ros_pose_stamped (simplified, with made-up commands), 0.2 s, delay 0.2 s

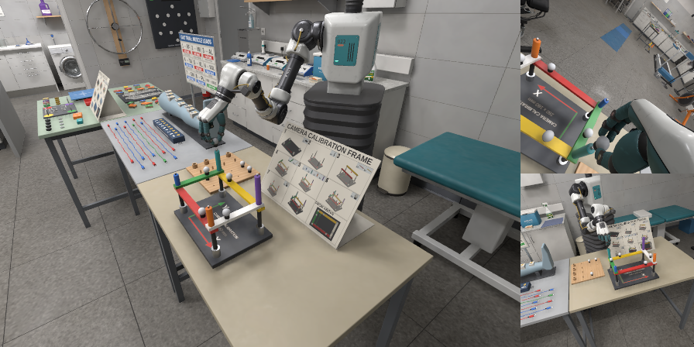R 517 -349 1063, 0 0 -100, 86 -51 0, 16, tips 16 31 124, 24 62 126, 6 61 125, -10 41 60, -21 40 55. Base. Camera 1278 183 1466, -77 -37 -52, -41 91 -4
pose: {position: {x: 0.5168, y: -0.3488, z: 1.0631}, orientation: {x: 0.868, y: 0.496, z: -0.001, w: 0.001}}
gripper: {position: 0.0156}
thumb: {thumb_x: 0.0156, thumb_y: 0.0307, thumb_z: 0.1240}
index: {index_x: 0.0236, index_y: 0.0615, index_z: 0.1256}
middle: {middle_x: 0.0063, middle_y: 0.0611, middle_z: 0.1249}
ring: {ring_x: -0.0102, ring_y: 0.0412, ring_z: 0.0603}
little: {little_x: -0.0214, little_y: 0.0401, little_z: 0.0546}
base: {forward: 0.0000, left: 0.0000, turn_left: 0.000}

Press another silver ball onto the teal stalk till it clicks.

pose: {position: {x: 0.5162, y: -0.3484, z: 1.0537}, orientation: {x: 0.868, y: 0.496, z: -0.001, w: 0.001}}
gripper: {position: 0.0010}
thumb: {thumb_x: 0.0173, thumb_y: 0.0442, thumb_z: 0.1201}
index: {index_x: 0.0229, index_y: 0.0535, index_z: 0.1234}
middle: {middle_x: 0.0063, middle_y: 0.0544, middle_z: 0.1223}
ring: {ring_x: -0.0102, ring_y: 0.0422, ring_z: 0.0573}
little: {little_x: -0.0214, little_y: 0.0411, little_z: 0.0526}
base: {forward: -0.0001, left: 0.0000, turn_left: 0.000}
